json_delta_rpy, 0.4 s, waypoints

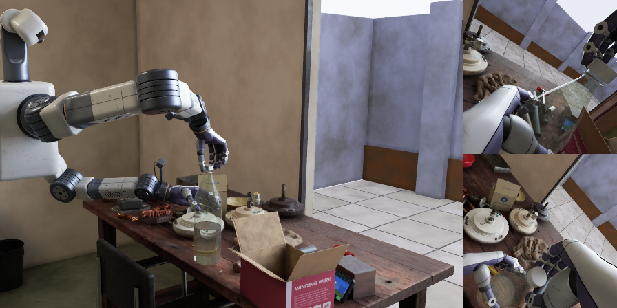R 557 -248 339, 0 0 -100, 93 37 0, 40, tips 15 19 125, 21 75 125, 4 74 126, -12 75 122, -28 77 109. L 561 -241 207, 16 -94 -29, -98 -17 0, 81, tips 13 1 126, 20 -97 126, 3 -94 127, -14 -96 123, -28 -95 107. Base. Camera -318 -1505 661, 60 78 -18, 79 -61 1

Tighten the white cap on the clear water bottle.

{"right": {"position": {"x": 2.2, "y": 2.3, "z": 2.0}, "grip": 0.32, "thumb": {"thumb_x": 0.0, "thumb_y": 6.1, "thumb_z": 0.0}, "index": {"index_x": -1.0, "index_y": 0.0, "index_z": 0.0}, "middle": {"middle_x": 0.0, "middle_y": -6.0, "middle_z": 0.0}, "ring": {"ring_x": 0.0, "ring_y": -6.0, "ring_z": 0.0}, "little": {"little_x": 0.0, "little_y": -4.0, "little_z": 0.0}}, "left": {"position": {"x": -0.3, "y": 0.8, "z": 2.3}, "rotation": {"roll": 0.0, "pitch": 0.1, "yaw": 0.0}, "grip": 0.70, "thumb": {"thumb_x": 5.2, "thumb_y": -23.5, "thumb_z": 1.3}, "index": {"index_x": 0.9, "index_y": 8.5, "index_z": 2.0}, "middle": {"middle_x": 0.8, "middle_y": 11.0, "middle_z": -0.8}, "ring": {"ring_x": 0.0, "ring_y": 3.5, "ring_z": -0.2}, "little": {"little_x": 0.0, "little_y": 0.0, "little_z": 0.1}}}
